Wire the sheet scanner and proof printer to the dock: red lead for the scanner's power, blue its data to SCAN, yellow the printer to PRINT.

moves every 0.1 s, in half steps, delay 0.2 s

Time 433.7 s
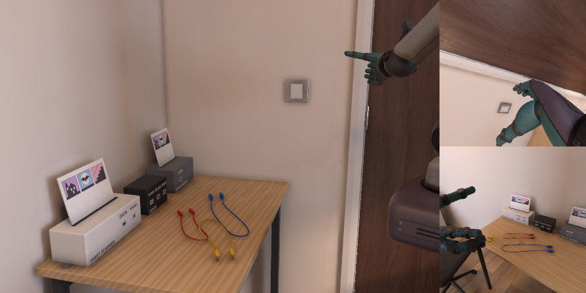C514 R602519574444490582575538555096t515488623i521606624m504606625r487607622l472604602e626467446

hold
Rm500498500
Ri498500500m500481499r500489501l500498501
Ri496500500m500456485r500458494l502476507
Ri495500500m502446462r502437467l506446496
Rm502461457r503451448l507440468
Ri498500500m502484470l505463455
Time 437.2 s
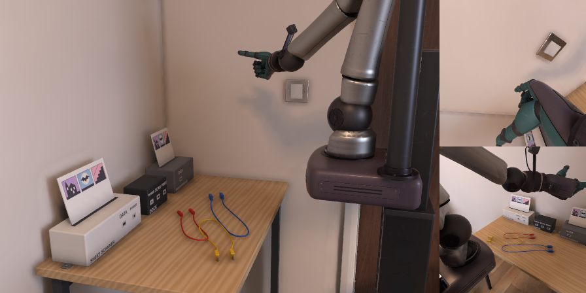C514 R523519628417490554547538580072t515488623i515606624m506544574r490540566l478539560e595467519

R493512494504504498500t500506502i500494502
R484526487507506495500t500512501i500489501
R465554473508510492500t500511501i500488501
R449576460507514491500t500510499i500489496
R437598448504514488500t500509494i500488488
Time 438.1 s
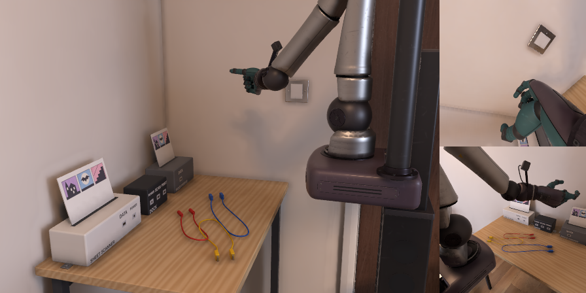C514 R513534620421493561556531577038t516509619i516580614m506544574r490540566l478539560e584465534

R427616424474504468500t500510498i500495500
R429616423468502464500t501509499i501495500
R430614425462500461500t500503498i501493497m500500499r500500499l501500499
R433612426462500460500t500498500i500497500m500499500r499500500l501500500
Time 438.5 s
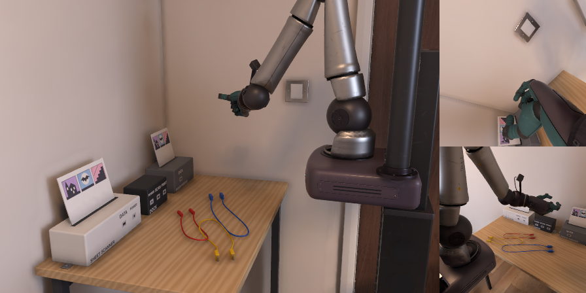C514 R502553609424510564564529571019t517523607i517569608m506544574r490540566l478539560e567468547

R435612425461498458500t500500501m500500501r499500500
R435612425461498458500t501502501m500500501r500500501
R435612425460498456500t501509497i502491496m500500499r500500499l500500499e409558542
R432614424463500457500t500502500i500500499m500500499r501500500l500500499
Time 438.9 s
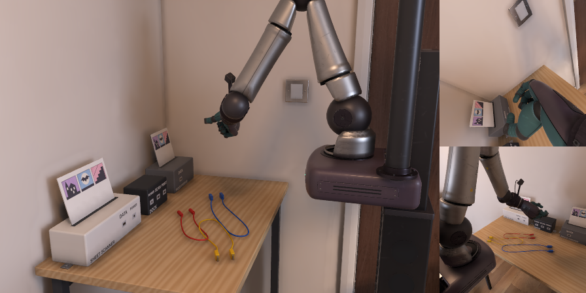C514 R491572597430539560571528565014t517525607i517565608m506543574r490540566l479539560e553473552

R432616424466502455500i500502500
R432618424470504458500i499505502m500500501
R433620426474508459500t500499500l500500501
R436622429480510461500
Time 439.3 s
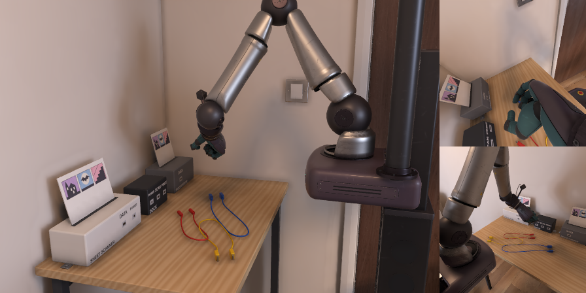C514 R480591585443565549577523559009t517530606i518564607m506543574r490540566l479539559e538483559

R436624433485512463500r499500500
R442620444489514468500
R449612454493514473500
R463594472495514478500
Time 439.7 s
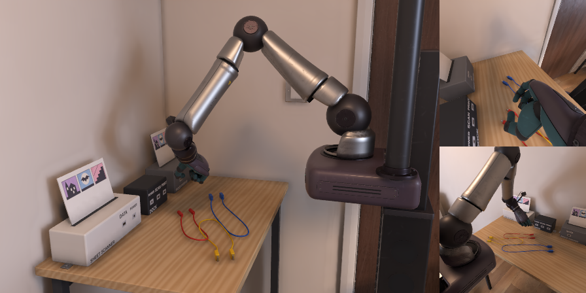C514 R470611573461582543584512553011t517529606i518566608m506543574r490540566l479539560e519502560

R475572487498512484500
R488544496
R496522500
hold
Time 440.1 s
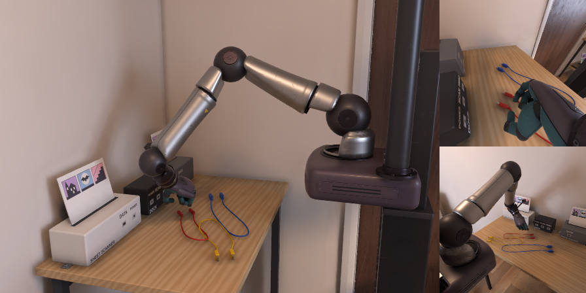C514 R463628567477588542589501546011t517529606i518566608m506543574r490540566l478539560e507521557

hold
hold
hold
hold
R503498501
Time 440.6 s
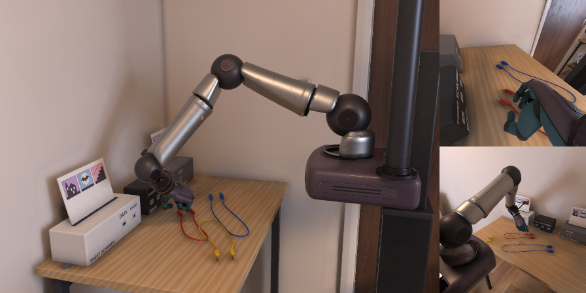C514 R463631567479588542590500544011t517529606i518566608m506543574r490540566l478539560e505524556

R505496502
hold
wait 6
R507512517494500496500t500502499i500498499m500500499l501500499
R512524534489502494500t500505498i500495498m500500498r500500498l501500498
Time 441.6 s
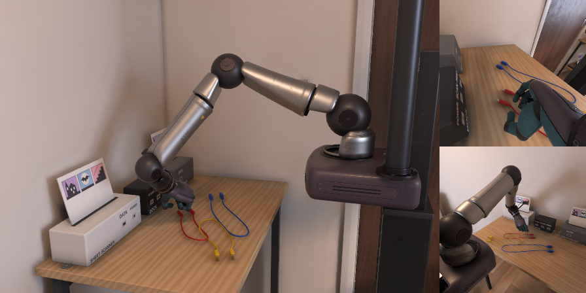C514 R463631567479588542590500544011t517529606i518566608m506543574r490540566l478539560e505524556

R514534544484502492500t500502499i500498499m500501500r500500499l500500499
R513536542484504492500t500499501i500501501r500500501l500500501
R509534531484504493500m500500501r500500501l500500501
R508534520487502495500t500498501
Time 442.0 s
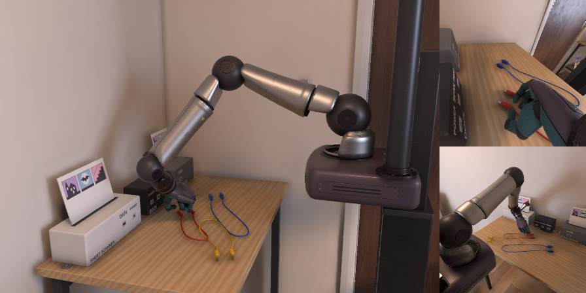C514 R464634572482591537590500544007t517532605i518563606m506544573r490540565l479539559e506526560

R505530511490502496500
R504528505
R503526503497500499500
R503524501
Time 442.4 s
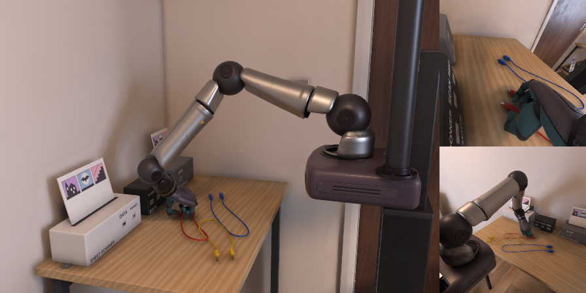C514 R465640575486594531591500542010t517529606i518565608m506543574r490540566l478539560e506529564

R503520503
hold
hold
Ri499500501
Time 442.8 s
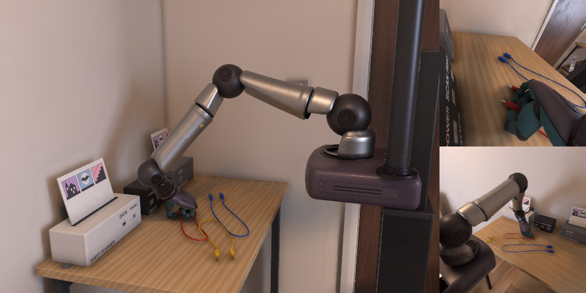C514 R465642575486594531591500542009t518530605i518565607m506543574r490540566l478539560e506532565

Rt500499502
hold
Ri499500502
R503508501t500498503
R503504501
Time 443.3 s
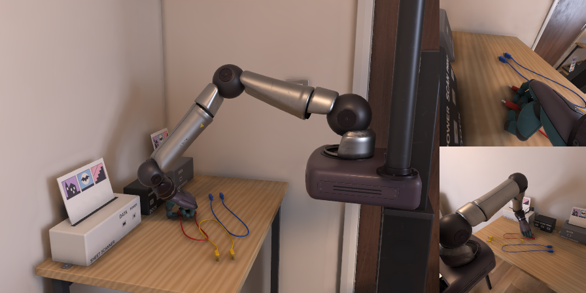C514 R465642575486594531590500543009t518530605i518565607m506543574r490540566l478539560e506532565

R503504501
hold
hold
Rt500504501i500495500
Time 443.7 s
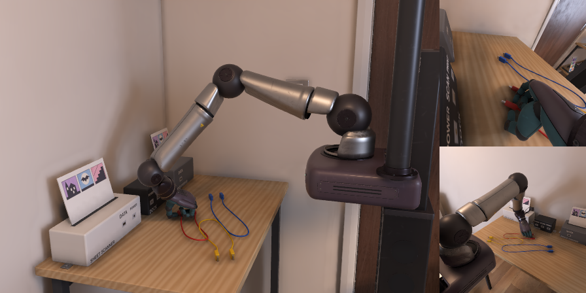C514 R465642575486594531590500543009t517530606i518564608m506543574r490540566l478539560e506532565

Ri501495500
Rt500504500i501495500
Ri501495500
Ri500495500
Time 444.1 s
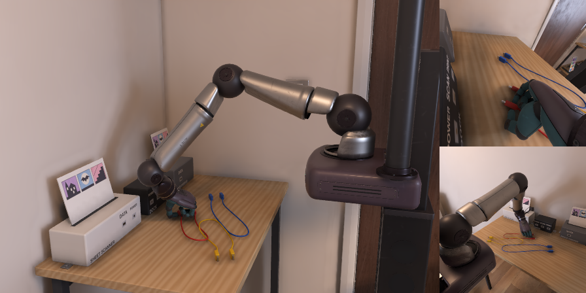C514 R465642575486594531591500543005t518532606i518561608m506543574r490540566l478539560e506532565

R505504502t500499500i499500500
Rt500505497i501494497m500500499r500501498l500500499
Rt501513494i502489493m500500497r500500497l501500497
Rt502517491i503485490r500500497
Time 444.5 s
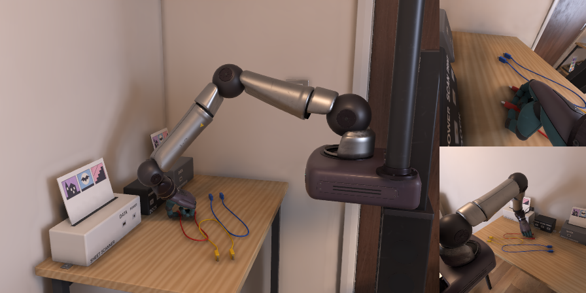C514 R465642575486594531591500542002t518533606i518557608m506543574r490540566l478539560e506532565

R503496501t502515492i503486491m500500497r500500497l501501497
R504486498t502516491i503484491m500500497r500500497
R503466497500498500500t502516492m500500497r500500497l501500498
R500446489500492500500t501512495i502488494m500500497r500500497l500500498
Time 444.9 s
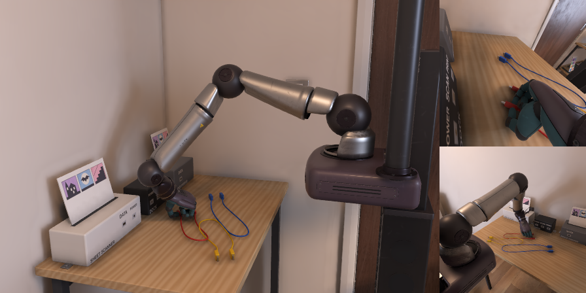C514 R465642575486594531591500542000t518535605i519556606m506543571r490540563l479539556e506532565

R494432470499474498500t501507497i501492496m500500497l500500498
R492432449498454496500i501493497m500500497r500501497l500500498
R487444427498438496500m500500497l500501498
R484460414498430494500i502493496
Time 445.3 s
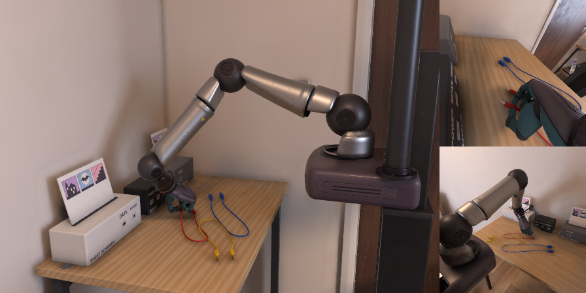C514 R465636573485594530589500546000t518535606i519556608m506543567r490540559l479540554e507526564

R480476404496428495500m500501498r500501499l500501499
R475486402493428494500
R470496411493430494500
R468506427493436494500m500501500r499501499l500501499
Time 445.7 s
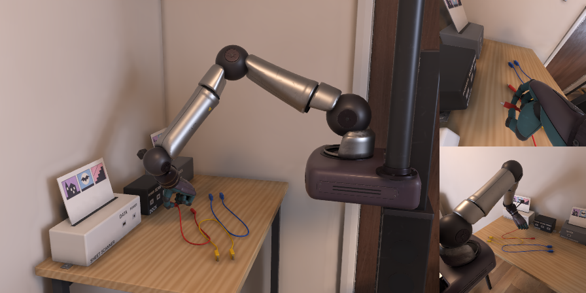C514 R462628561478595522567498574000t518535606i520556608m506544564r490541557l478541552e509518558

R466516454496450495500
R468522474497466497500
R476518490
hold
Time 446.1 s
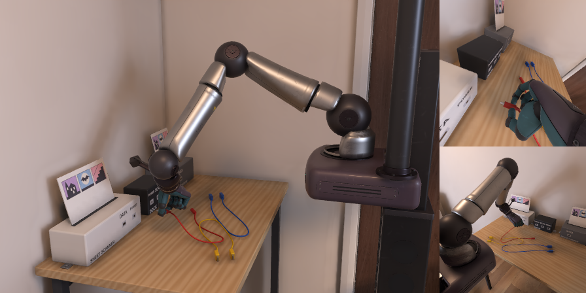C514 R457629548476596510537499593001t518535606i520556608m506545563r490542556l478542551e508516554

hold
hold
hold
hold
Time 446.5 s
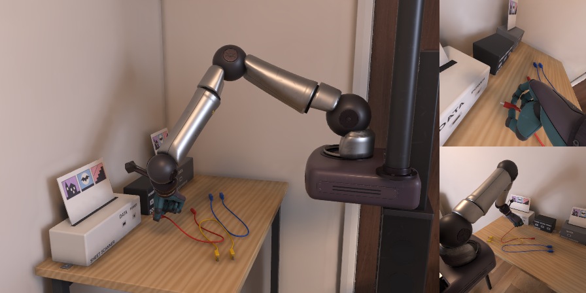C514 R453631546476597508530500596001t518535606i520556608m506545563r489542556l478542551e507518553

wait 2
R489502505501504502500t501509496i500491494r500501500
R474504511502506504500
R457508516502510504500t502511495i501489494
R451510518502512506500
R452508515500512506500
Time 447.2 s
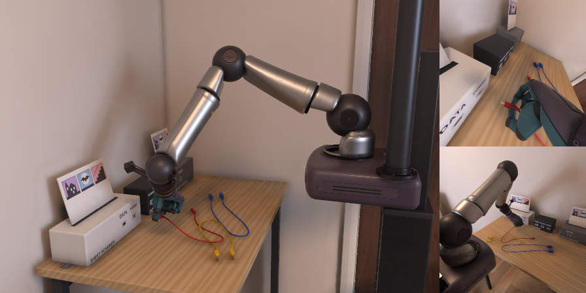C514 R452632547475596508531500595001t518535606i519556608m506545563r490543556l478542551e506519553

R460506514
R468502511
R478500509501502502500
R483498507
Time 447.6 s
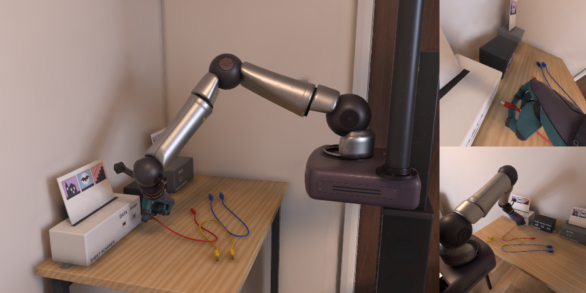C514 R444633549473596511537500593000t518535606i519556608m506545563r490543556l478542551e504524551

R489498505
R489498505
R491500504501500502500
R489498505502504504500
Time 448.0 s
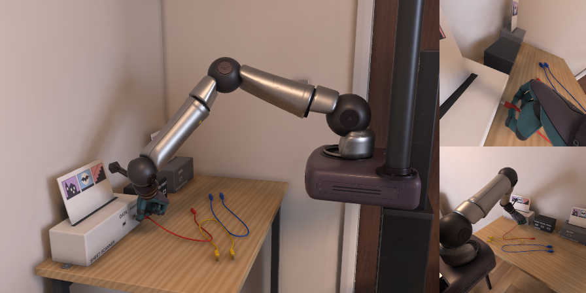C514 R440633550473596511538500593000t518535606i519556608m506545563r490543556l478542551e503526551

R484496504502506506500t502512494i503488493
R481496506500508506500t502514493i503486491
R479496507500510504500t503516491i503484489
R480496508t504519490i504482488
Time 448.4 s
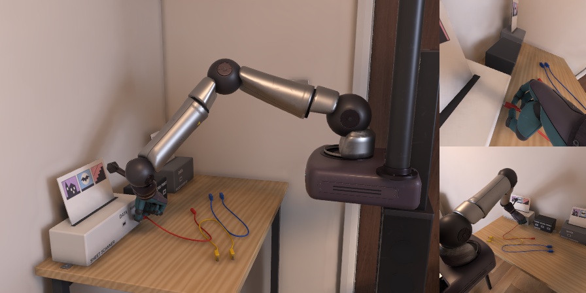C514 R439633551472595512539500592000t517535606i518556608m506545563r490543556l478542551e503527550

R479494507501508502500t505520488i504480486
R479494507501506502500t507522486i505479484
Rt506522486
hold
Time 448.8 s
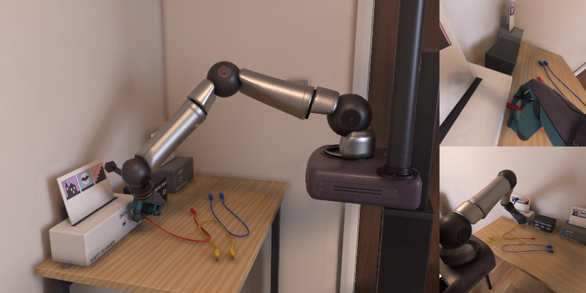C514 R437633551471595513543500590000t514536605i519556608m506545563r490543556l478542551e502529550

Ri505478485
hold
hold
R488494507501494502500
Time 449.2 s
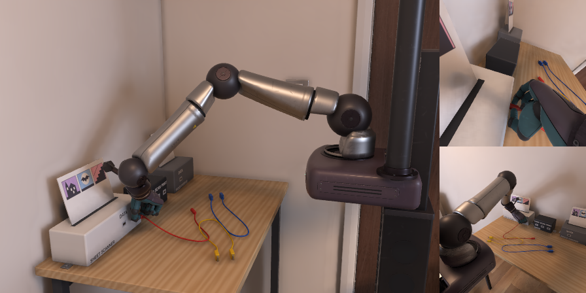C514 R436633551471595514545500589000t514537605i519556608m506545563r490543556l478542551e502530549

R486494508500488500500
R484494509500488500500
hold
R483496507499496503500
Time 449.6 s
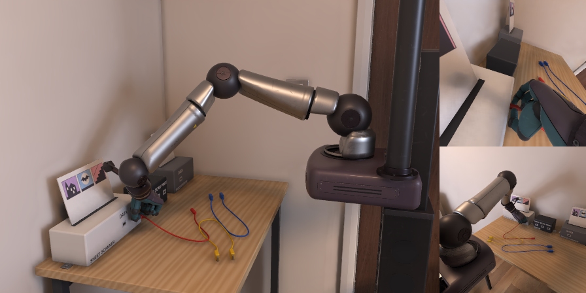C514 R436633551471595514543500590000t513537605i518556608m506545563r490543556l478542551e502530549

hold
hold
hold
R493496505500496500500
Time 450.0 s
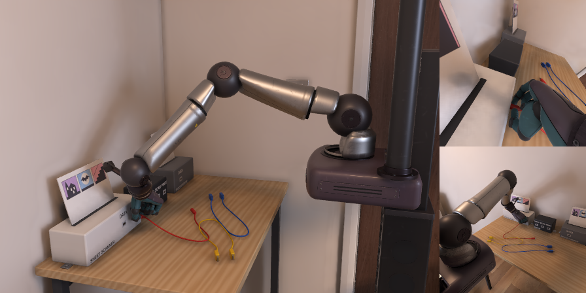C514 R436633551470595513540500592000t512537605i518557608m506545563r490543556l478542551e502529550

R500496504
R505498502500496500500
R512498502500496500500
hold
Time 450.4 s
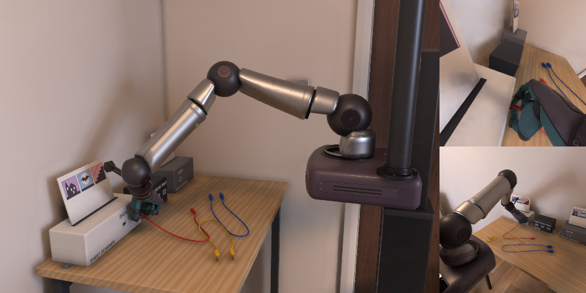C514 R436633551470595512539500592000t513537605i518556608m506545563r490543556l478542551e502529550

hold
R507498501t506520487i505480485m500500499
hold
Rt506522485i505479484
hold
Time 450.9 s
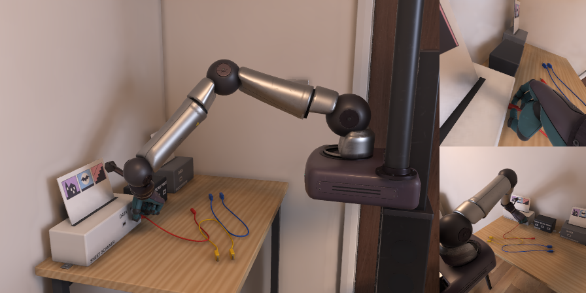C514 R437633551470595512538500593000t515536606i519556608m506545562r490543556l478542551e502528550

Rt503512493i503488493
R503498501t499500500i500499500
R509486501t500498500i500502500
R522464500500502500500t500496500i499504500
R546440502501512502500t501494500i499507499m500499503r500499502l500499501
R578420511504532505500t502496500m500499506r501497503l501497503
